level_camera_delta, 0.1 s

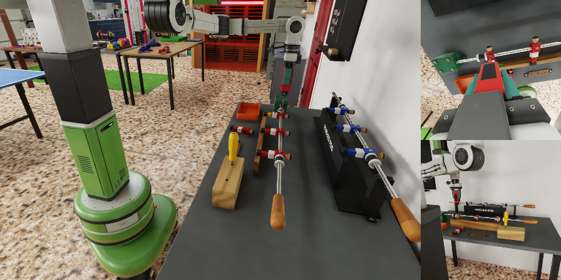R 351 293 1057, 0 100 0, -27 0 -96, 46. Base. Camera 1366, 0 50 86, 100 0 0

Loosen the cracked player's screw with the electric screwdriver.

R499507500500500500490 B500500500
